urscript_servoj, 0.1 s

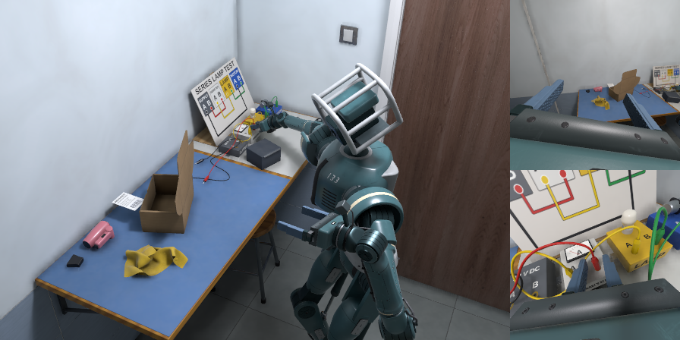R joints 145 123 -132 38 116 -20 -56, 149 -922 68, 51 -71 -48, -81 -59 1, 28. L joints 13 64 53 120 -59 76 -22, 329 337 550, 68 -73 -7, -72 -65 -25, 110. Torso joints 444. Base. Camera 659 1361 1460, -18 -80 -58, -98 22 0
servoj([2.5310, 2.1536, -2.3025, 0.6584, 2.0202, -0.3522, -0.9792]) # right
rq_move(190) # right
servoj([0.2347, 1.1142, 0.9299, 2.0985, -1.0290, 1.3188, -0.3808]) # left
rq_move(0) # left
set_torso([0.444])
set_base([0.000, 0.000, 0.0000])

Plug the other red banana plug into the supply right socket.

servoj([2.3801, 2.1649, -2.3001, 0.7776, 2.0089, -0.2952, -0.8309]) # right
servoj([0.2344, 1.1134, 0.9310, 2.0989, -1.0289, 1.3196, -0.3804]) # left
set_base([0.000, 0.000, 0.0001])
